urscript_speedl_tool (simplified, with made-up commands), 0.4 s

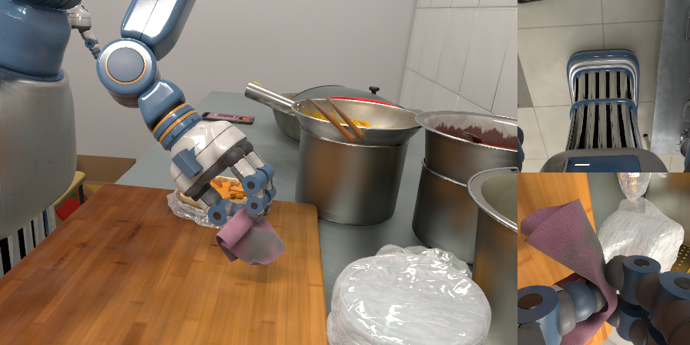R 7 231 522, 72 64 -26, 60 -77 -22, 0, tips 0 -9 112, 16 10 115, -15 10 115. L -487 149 1277, 0 100 0, 100 0 -8, 115, tips 0 72 116, 15 -71 117, -15 -71 117. Camera 360, 3 34 94, 100 -8 0

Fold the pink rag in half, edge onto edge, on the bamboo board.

right: speedl(in_tool([0.000, 0.002, 0.003, 0.44, 0.00, 0.00]), a=5)
right: rq_move(254)
right: set_thumb([0.000, -0.007, 0.003])
right: set_index([0.001, 0.007, 0.004])
right: set_middle([0.000, 0.006, 0.004])
left: speedl(in_tool([0.000, 0.000, 0.000, 0.00, 0.00, 0.00]), a=5)
left: rq_move(0)
left: set_thumb([0.000, 0.000, 0.000])
left: set_index([0.000, 0.000, 0.000])
left: set_middle([0.000, 0.000, 0.000])
